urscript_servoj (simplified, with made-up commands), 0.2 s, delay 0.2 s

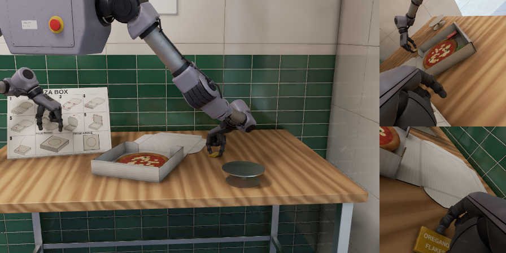R joints 9 37 48 -99 66 80, 429 -435 14, 0 0 -100, 55 83 0, 18, tips 15 23 124, 22 69 125, 5 43 70, -11 40 62, -27 37 56. L joints -28 40 119 -110 71 108, 225 211 132, 0 0 -100, -13 99 0, 49, tips 14 -3 124, 24 -90 126, 5 -43 74, -11 -40 66, -27 -38 59. Torso joints 567. Base. Camera -1065 -681 506, 94 23 -24, 24 -97 0
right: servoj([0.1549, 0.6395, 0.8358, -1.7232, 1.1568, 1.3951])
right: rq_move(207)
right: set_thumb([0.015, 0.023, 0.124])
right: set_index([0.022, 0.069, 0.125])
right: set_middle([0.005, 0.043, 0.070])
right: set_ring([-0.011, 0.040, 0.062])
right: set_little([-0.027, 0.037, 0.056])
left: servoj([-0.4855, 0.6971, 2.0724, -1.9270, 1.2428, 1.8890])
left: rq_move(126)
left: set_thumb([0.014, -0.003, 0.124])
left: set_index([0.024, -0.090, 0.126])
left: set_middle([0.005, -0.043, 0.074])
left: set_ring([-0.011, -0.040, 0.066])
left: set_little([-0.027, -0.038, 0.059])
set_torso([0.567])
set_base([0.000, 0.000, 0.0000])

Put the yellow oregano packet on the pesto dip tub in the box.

right: servoj([0.1452, 0.6449, 0.8522, -1.7245, 1.1574, 1.4068])
right: rq_move(248)
right: set_thumb([0.016, 0.032, 0.123])
right: set_index([0.021, 0.059, 0.123])
right: set_middle([0.005, 0.043, 0.066])
right: set_ring([-0.011, 0.040, 0.058])
right: set_little([-0.027, 0.037, 0.054])
left: servoj([-0.4867, 0.6979, 2.0734, -1.9267, 1.2421, 1.8897])
left: rq_move(127)
left: set_thumb([0.015, -0.004, 0.124])
left: set_index([0.024, -0.090, 0.125])
left: set_middle([0.005, -0.043, 0.075])
left: set_ring([-0.011, -0.039, 0.066])
set_base([0.000, 0.000, -0.0001])
